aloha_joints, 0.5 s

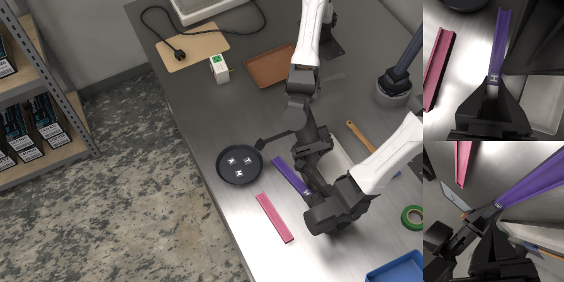R joints 52 30 96 14 63 -89, 366 153 57, 0 74 -67, -48 -59 -65, 0. L joints 0 12 127 34 62 101, 371 183 14, 9 -48 -87, -99 -17 -1, 25. Camera 681 653 1154, -11 -54 -83, -91 38 -13
[-0.006, 0.215, 2.222, 0.602, 1.074, 1.758, 0.33, 0.906, 0.516, 1.670, 0.239, 1.098, -1.555, 0.00]

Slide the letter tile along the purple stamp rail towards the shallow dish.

[-0.006, 0.215, 2.222, 0.602, 1.073, 1.758, 0.20, 0.919, 0.584, 1.653, 0.191, 1.096, -1.594, 0.00]
